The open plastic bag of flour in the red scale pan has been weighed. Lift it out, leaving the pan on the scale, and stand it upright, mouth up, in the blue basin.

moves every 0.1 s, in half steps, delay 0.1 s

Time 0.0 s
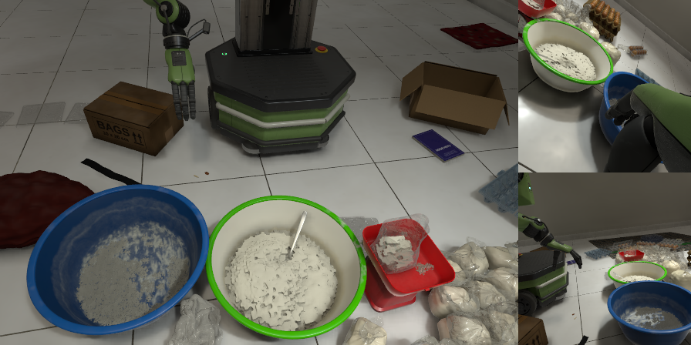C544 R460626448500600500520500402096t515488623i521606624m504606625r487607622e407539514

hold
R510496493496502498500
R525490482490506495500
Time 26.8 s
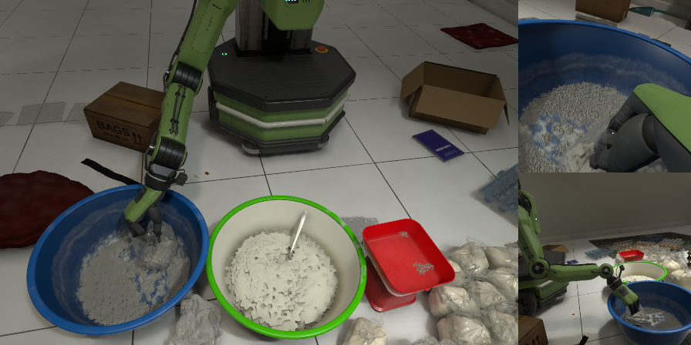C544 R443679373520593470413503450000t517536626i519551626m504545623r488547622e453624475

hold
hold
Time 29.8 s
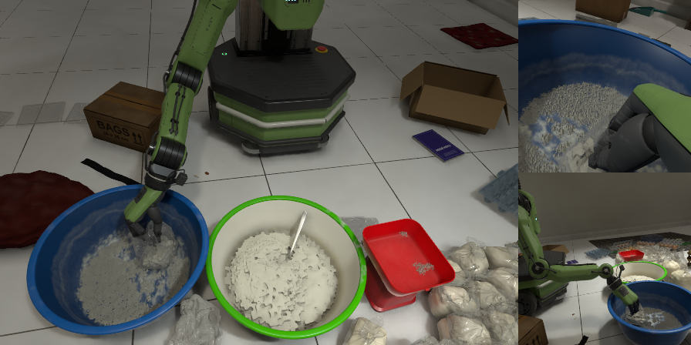C544 R443679373520593470413503450000t519536626i519551625m504544623r488547622e453624475

hold
hold
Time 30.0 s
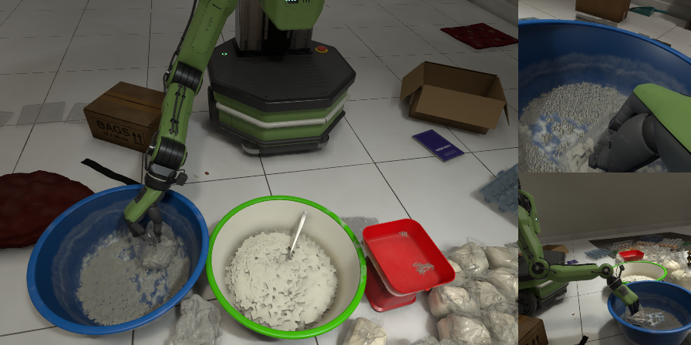C544 R443679373520593470413503450000t519536626i519551625m504544623r488547622e453624475

hold
hold
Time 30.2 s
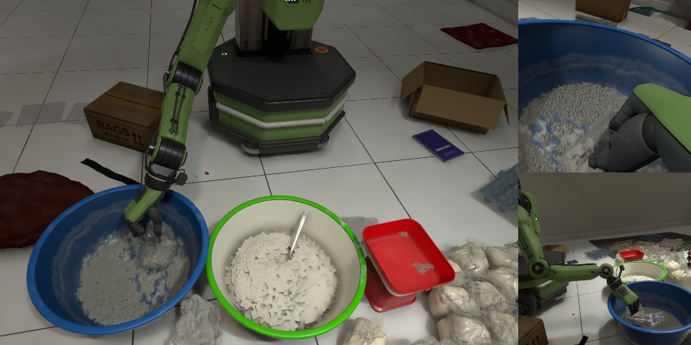C544 R443679373520593470413503450000t519536626i519551625m504544623r488547622e453624475

hold
hold
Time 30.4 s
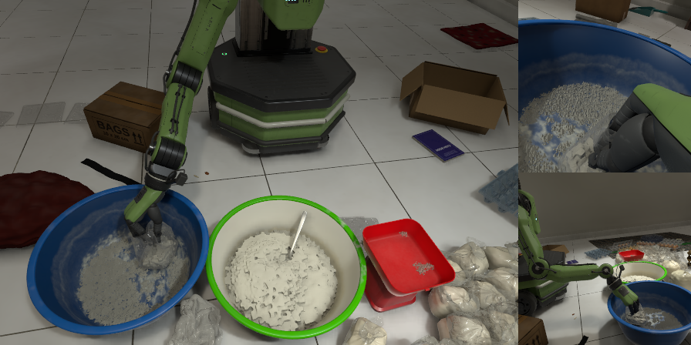C544 R443679373520593470413503450000t519536626i519551625m504544623r488547622e453624475

hold
hold
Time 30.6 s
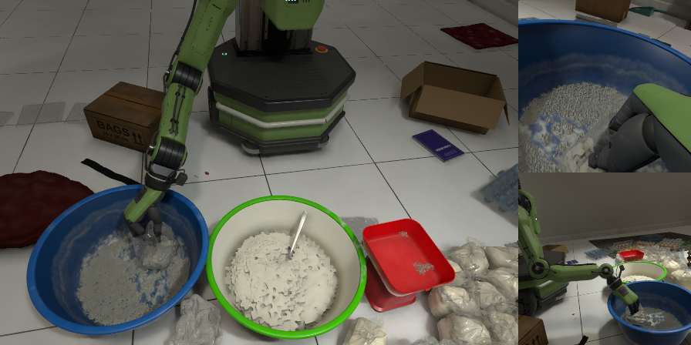C544 R443679373520593470413503450000t519536626i519551625m504544623r488547622e453624475

hold
hold
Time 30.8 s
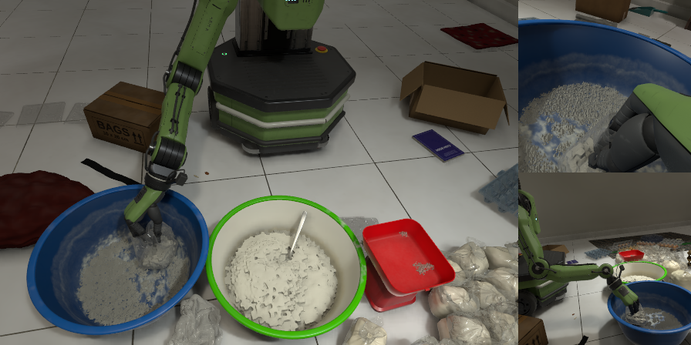C544 R443679373520593470413503450000t519536626i519551625m504544623r488547622e453624475

hold
hold
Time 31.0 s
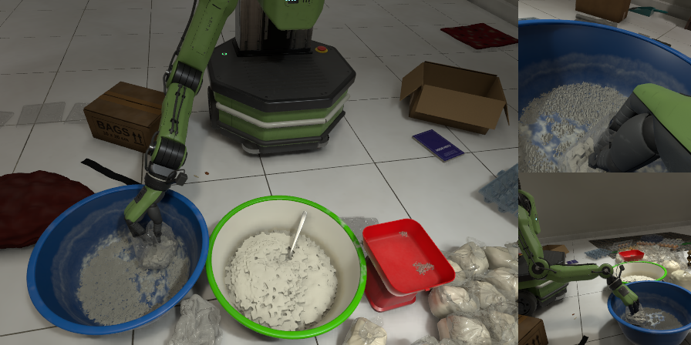C544 R443679373520593470413503450000t519536626i519551625m504544623r488547622e453624475

hold
hold
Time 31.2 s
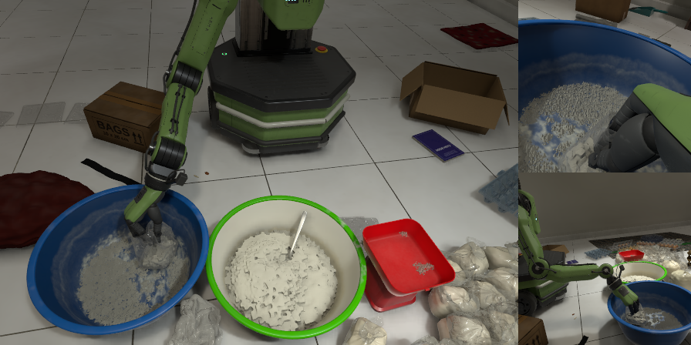C544 R443679373520593470413503450000t519536626i519551625m504544623r488547622e453624475

hold
hold
